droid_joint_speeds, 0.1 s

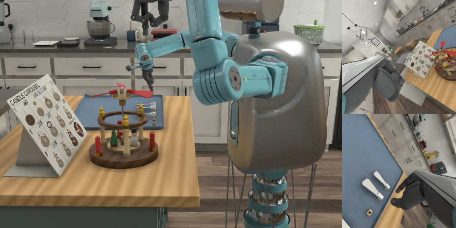R joints 115 64 -124 75 67 -90 94, 470 -601 123, -26 -1 -97, 6 -100 0, 9, tips 15 30 124, 15 64 125, 6 44 74. L joints 104 58 -24 105 92 -109 21, 420 316 503, 23 -11 -97, -87 42 -25, 0, tips 21 -44 80, 17 -47 124, 6 -43 74. Torso joints 267. Base. Camera 327 1444 626, 2 -96 -30, -100 -2 0

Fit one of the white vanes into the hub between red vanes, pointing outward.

[-0.53, -0.07, 0.29, -0.33, -0.01, 0.21, 0.01, 0.90, 0.000, 0.000, 0.000, 0.000, 0.000, 0.000, 0.000, 0.000, 0.000, 0.00, 0.00, 0.00, 0.01, 0.01, 0.00, 0.01, 1.00, 0.000, 0.000, 0.000, 0.000, 0.000, 0.000, 0.000, 0.000, 0.000, 0.001, 0.000, 0.000, 0.00]
